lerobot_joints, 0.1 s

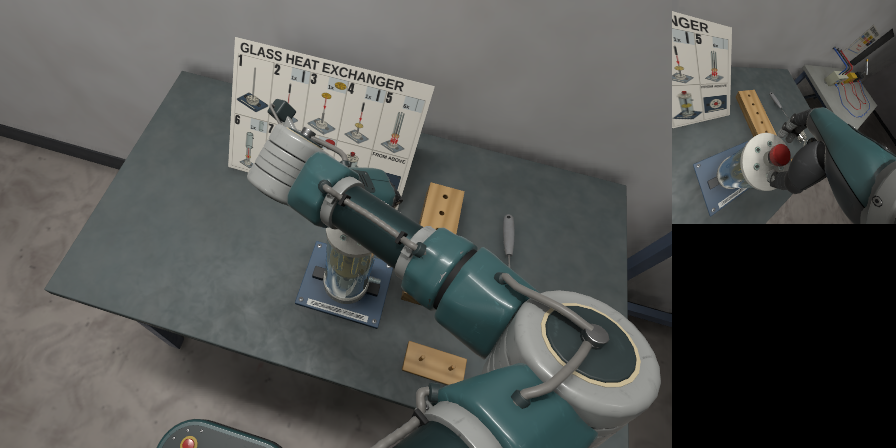R joints 74 45 -94 107 42 -97 119, 536 -200 315, 0 0 -100, 58 -81 0, 51, tips 15 13 125, 24 80 126, 7 80 126, -10 41 63, -22 40 57. Torso joints 890. Base. Camera 205 -235 918, 45 9 -89, 28 -96 4
{"j1.pos": 73.7, "j2.pos": 45.1, "j3.pos": -93.7, "j4.pos": 106.8, "j5.pos": 41.7, "j6.pos": -97.3, "j7.pos": 119.1, "grip.pos": 54, "thumb_x.pos": 14.6, "thumb_y.pos": 13.2, "thumb_z.pos": 124.5, "index_x.pos": 23.7, "index_y.pos": 79.6, "index_z.pos": 125.7, "middle_x.pos": 6.7, "middle_y.pos": 79.8, "middle_z.pos": 125.6, "ring_x.pos": -9.8, "ring_y.pos": 41.0, "ring_z.pos": 63.4, "little_x.pos": -22.0, "little_y.pos": 39.9, "little_z.pos": 56.6, "t1.pos": 889.7, "forward.pos": 0.0, "left.pos": 0.0, "turn_left.pos": 0.0}

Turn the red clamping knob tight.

{"j1.pos": 74.2, "j2.pos": 45.2, "j3.pos": -93.3, "j4.pos": 107.3, "j5.pos": 42.2, "j6.pos": -97.9, "j7.pos": 118.8, "grip.pos": 53, "thumb_x.pos": 14.8, "thumb_y.pos": 13.4, "thumb_z.pos": 124.5, "index_x.pos": 23.7, "index_y.pos": 79.5, "index_z.pos": 125.7, "middle_x.pos": 6.6, "middle_y.pos": 80.6, "middle_z.pos": 125.8, "ring_x.pos": -9.8, "ring_y.pos": 40.7, "ring_z.pos": 64.8, "little_x.pos": -21.6, "little_y.pos": 39.9, "little_z.pos": 57.9, "t1.pos": 889.8, "forward.pos": 0.0, "left.pos": 0.0, "turn_left.pos": 0.0}
